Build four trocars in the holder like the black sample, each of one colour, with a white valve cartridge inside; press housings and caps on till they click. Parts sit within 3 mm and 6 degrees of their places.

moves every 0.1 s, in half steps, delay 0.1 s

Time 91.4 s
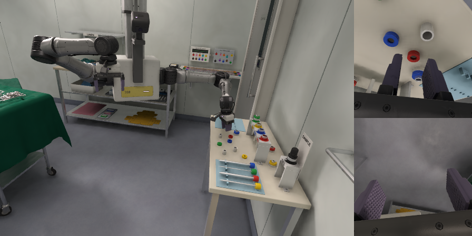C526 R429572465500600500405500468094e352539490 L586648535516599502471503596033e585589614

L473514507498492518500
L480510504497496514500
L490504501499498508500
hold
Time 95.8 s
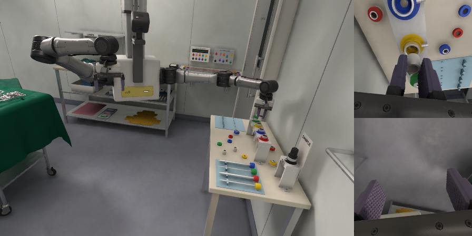C526 R429572465500600500405500468094e352539490 L629619522500600501413500550020e584582590

hold
hold
L500510500
L502522502
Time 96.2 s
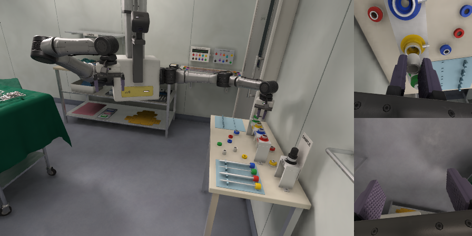C526 R429572465500600500405500468094e352539490 L630619522501600500413500550020e584583590

L502526502
L502524502
L500522500
L498520500
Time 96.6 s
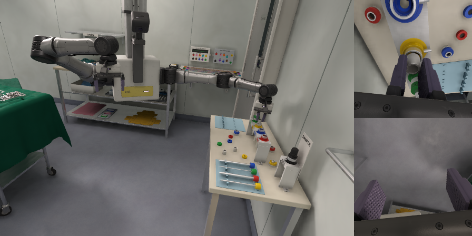C526 R429572465500600500405500468094e352539490 L630624523501600500413500550020e584584590

hold
L498508502
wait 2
L498510502
L498514502
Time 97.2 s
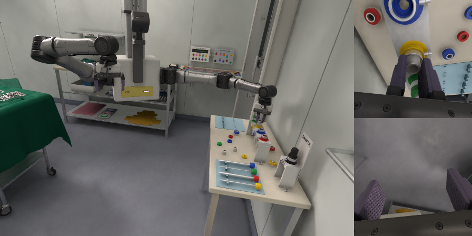C526 R429572465500600500405500468094e352539490 L630625523501600500413501550020e584585590

L498518502
L498518502
hold
hold
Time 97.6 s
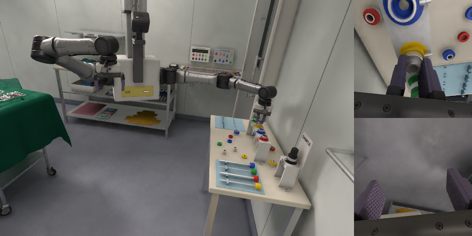C526 R429572465500600500405500468094e352539490 L630626523501600500413501550020e584585591

L496514504
L494514505
hold
hold
hold
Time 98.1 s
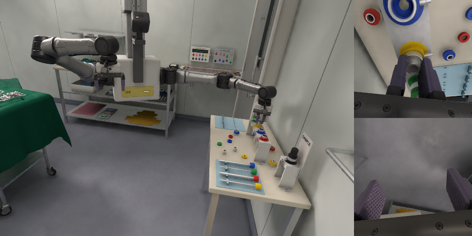C526 R429572465500600500405500468094e352539490 L630626523501600499413501550020e584586591

L492516505
L491516507
hold
L491516507502500502500
L492516505
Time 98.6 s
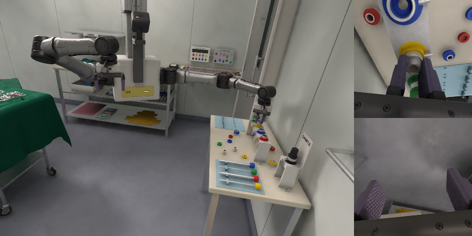C526 R429572465500600500405500468094e352539490 L630626523501600499413502550020e585586592

hold
hold
L492516505
hold
L490516505
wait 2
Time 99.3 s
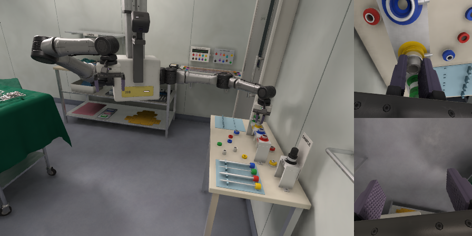C526 R429572465500600500405500468094e352539490 L630626523502600499413502549020e585586593

L494518505
L496522502
hold
hold
hold
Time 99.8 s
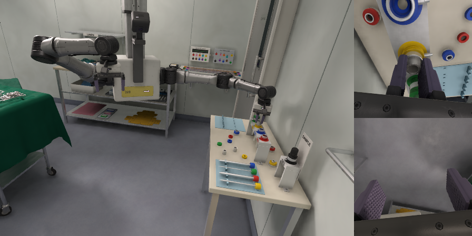C526 R429572465500600500405500468094e352539490 L630627523501600499413501549020e585586592

L498514500502500500500
L498508500500500500500
L500504500
L500500500500500500518
hold
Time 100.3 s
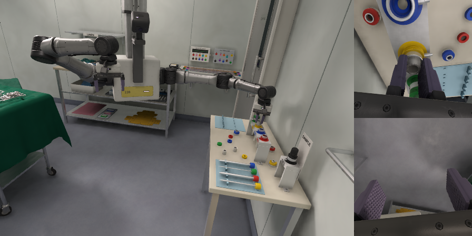C526 R429572465500600500405500468094e352539490 L630627523501600499413501549020e585586592

hold
hold
hold
hold
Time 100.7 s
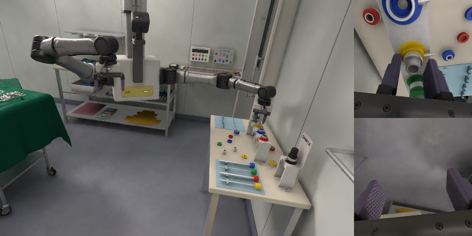C526 R429572465500600500405500468094e352539490 L630626523501600499413501549038e585586592

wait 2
L500488500
L500476500
L502474498
L502482496502500502500
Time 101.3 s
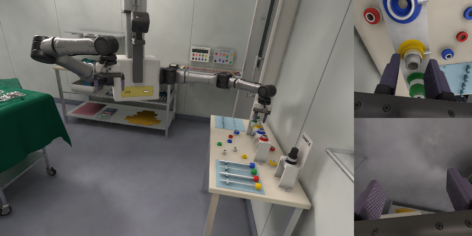C526 R429572465500600500405500468094e352539490 L630624523501600499413501549038e585585592

hold
hold
hold
L500500500500500500468
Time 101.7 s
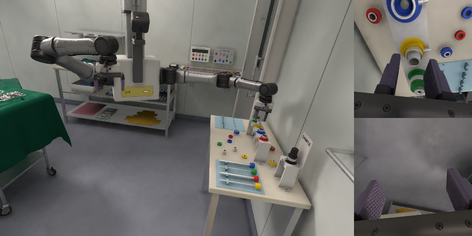C526 R429572465500600500405500468094e352539490 L630622522500600500413500550038e584584590

hold
L500500500
hold
hold
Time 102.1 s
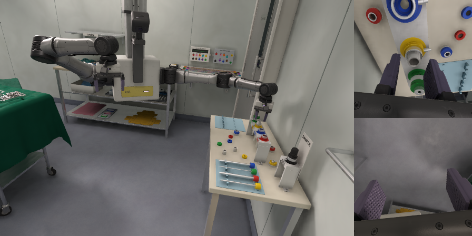C526 R429572465500600500405500468094e352539490 L630622522500600500413500550034e584584590

hold
hold
hold
hold
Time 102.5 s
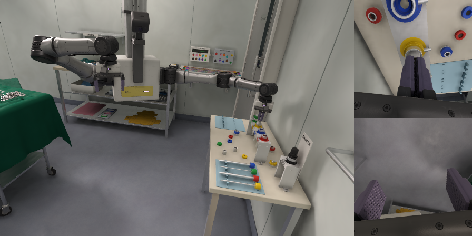C526 R429572465500600500405500468094e352539490 L630622522500600500413500550003e584584590

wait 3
L500508500
L500516500
L500522500
L498520500
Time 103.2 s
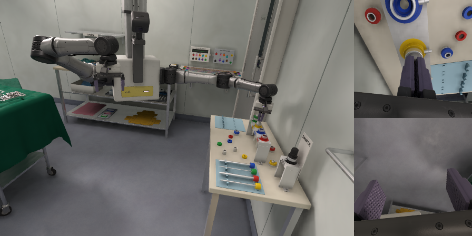C526 R429572465500600500405500468094e352539490 L630624522500600500413500550003e584585590

Re502500500 L498520500e500498502
L498522502
hold
L496516502
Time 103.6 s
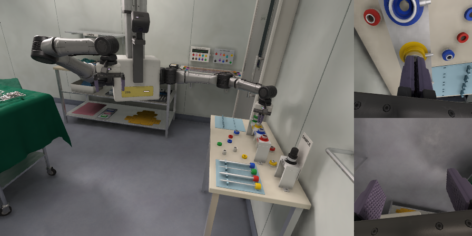C526 R429572465500600500405500468094e352539490 L630626522500600499413501550003e584585591

hold
hold
L498500502502500500535
L498490502
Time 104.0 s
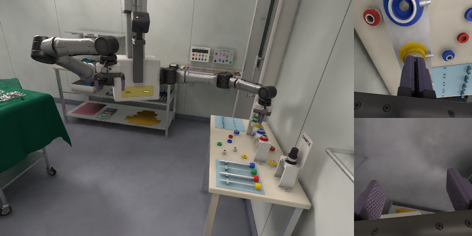C526 R429572465500600500405500468094e352539491 L630626522500600499413501549003e584585591

L500482500
L504480498
L504486498
hold
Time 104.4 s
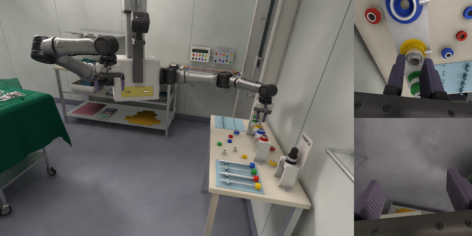C526 R429572465500600500405500468094e352539491 L630623522500600500413500550029e584584590

hold
hold
L500500500
hold
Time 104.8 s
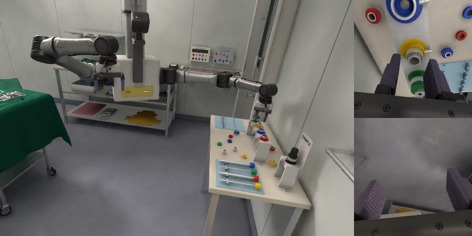C526 R429572465500600500405500468094e352539491 L630623522500600500413500550038e584584590

hold
L500486500
L500472500
L500462500
L500462500
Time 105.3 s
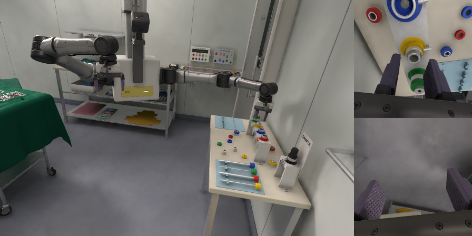C526 R429572465500600500405500468094e352539491 L630620522500600500413500549038e584583590

L500468500
L500476500
L500486500
hold
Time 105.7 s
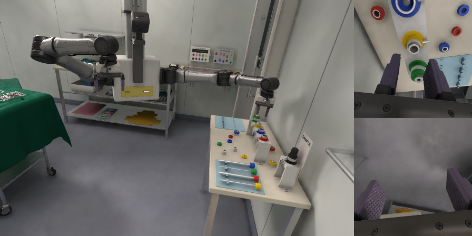C526 R429572465500600500405500468094e352539491 L630614522500600500413500549038e584581589

hold
hold
B503499499
B509495497
B519489494
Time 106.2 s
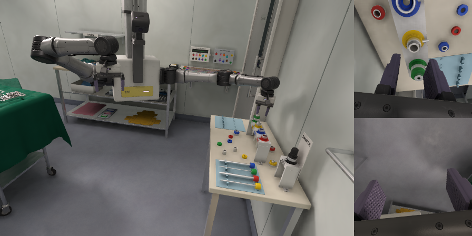C526 R429572465500600500405500468094e352539490 L630613522500600500413500550038e584580588

B531484491
B541479488
B549475486
B555472484
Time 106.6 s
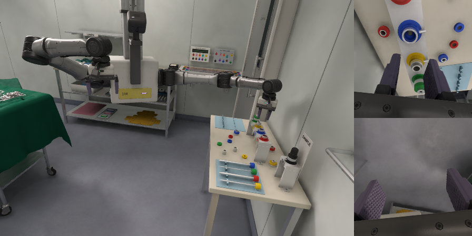C526 R424572453500600500405500470094e347539480 L626613505500600500414500552038e582580572

B559470483
B562470482
B563471482
B562473482
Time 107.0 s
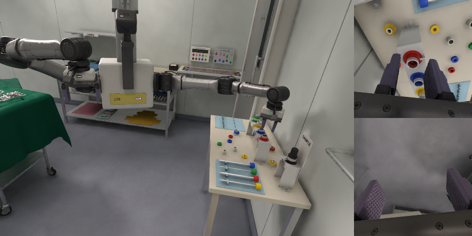C526 R413572427500600500403500475094e338539458 L617613470500600500417500556038e577580539

B557475483
B552478485
B544482488
B535486490
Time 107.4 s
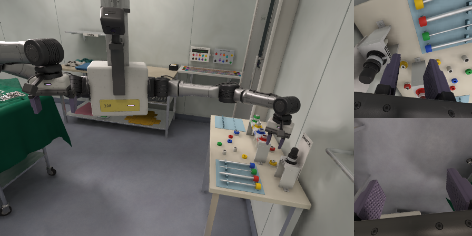C526 R402572402500600500402500480094e329539436 L609613434500600500420500560038e571580505

B525490493
B514495496
hold
hold
